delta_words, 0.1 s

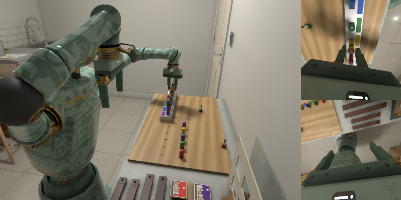R -117 249 555, 0 100 0, -20 0 -98, 110. L 133 458 1123, 1 100 0, -91 1 41, 30. Base. Camera 590, 0 43 90, 100 1 0

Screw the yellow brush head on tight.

R right 0 L right 0 tipaway 0 close 17 B500500500
